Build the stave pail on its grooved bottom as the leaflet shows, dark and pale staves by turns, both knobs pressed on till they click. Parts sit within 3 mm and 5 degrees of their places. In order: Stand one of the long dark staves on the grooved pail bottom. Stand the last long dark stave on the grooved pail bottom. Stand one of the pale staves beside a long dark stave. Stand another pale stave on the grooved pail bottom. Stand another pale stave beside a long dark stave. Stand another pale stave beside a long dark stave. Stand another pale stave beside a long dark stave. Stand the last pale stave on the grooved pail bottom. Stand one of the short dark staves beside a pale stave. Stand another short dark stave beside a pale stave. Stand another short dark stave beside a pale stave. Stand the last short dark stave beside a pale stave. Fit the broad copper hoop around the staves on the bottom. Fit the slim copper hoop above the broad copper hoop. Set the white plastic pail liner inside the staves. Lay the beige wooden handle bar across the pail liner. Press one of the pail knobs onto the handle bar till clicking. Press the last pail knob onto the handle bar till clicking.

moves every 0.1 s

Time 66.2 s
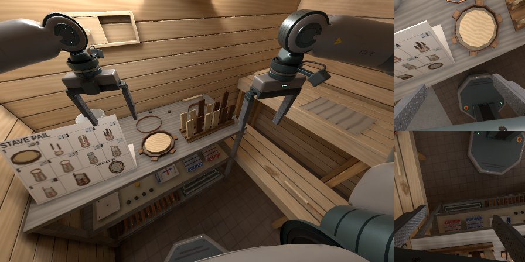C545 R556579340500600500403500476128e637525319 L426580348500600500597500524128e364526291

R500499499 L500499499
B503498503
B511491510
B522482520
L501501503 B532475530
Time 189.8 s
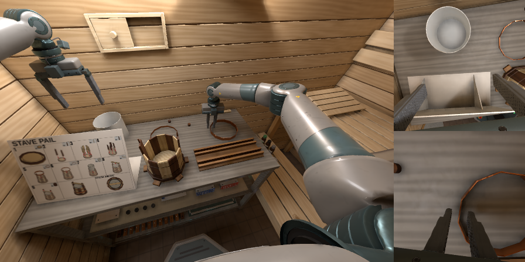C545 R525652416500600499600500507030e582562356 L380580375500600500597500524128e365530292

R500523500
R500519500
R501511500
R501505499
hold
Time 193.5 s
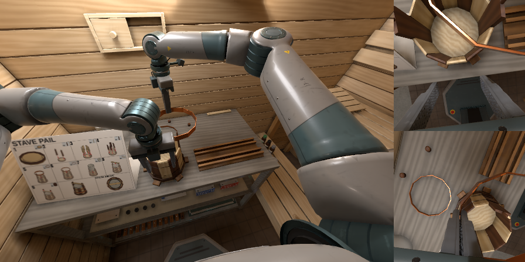C545 R466593379500600499539499408002e547524354 L467616320498600507597501525080e385541312

R462499476499517499500
R472500482
R483500488499505500500
R492499493
hold
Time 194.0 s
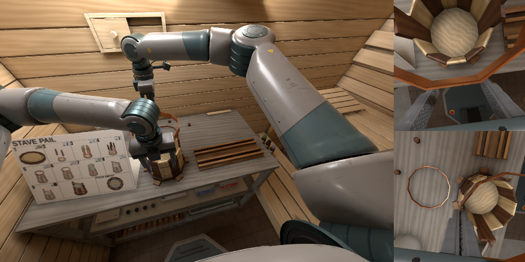C545 R454593372500600499524499403002e537523352 L468616320498600507597500525080e385542312

hold
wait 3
R502498498
hold
hold
hold
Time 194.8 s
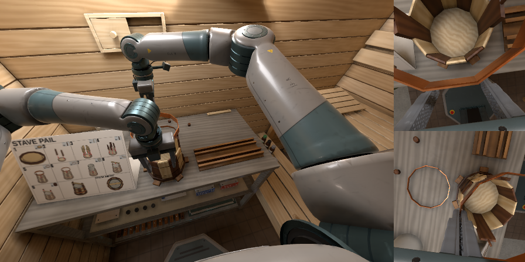C545 R454593372500600499524499403002e537523352 L468616320498600507597500525080e385542312

R502506499498500500500 L500502502
R502514499 L499504505
R502524499 L499504505
R502530499
R502533499499499500500
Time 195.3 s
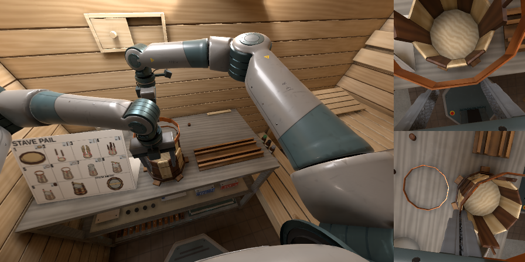C545 R454602372500600498524498403002e537527353 L467617322498600507597500525080e385543312

R501535498 L501500499
R501535498 L500503503
R501535498 L499507507
R501531498 L498508510
R501525498 L498508510
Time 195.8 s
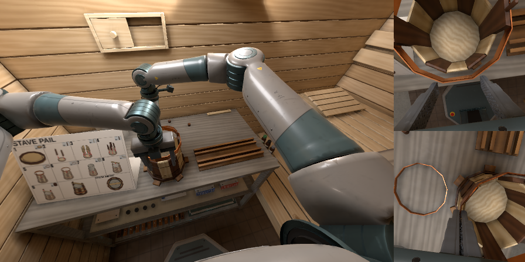C545 R454616372500600498525498403002e537536355 L466620324498600507597500525080e384544312

R501515497 L498504511
R502506496 L498502510
R502500493498500500500 L498500510
R503498492497500499500 L498499509
R503499490496500499500 L498498509
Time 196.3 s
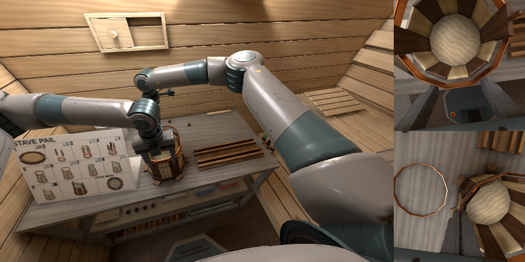C545 R454619372499600499524499403002e537538356 L466621327499600505597500524081e384546312

hold
L498498508
hold
hold
R504500484496500499520
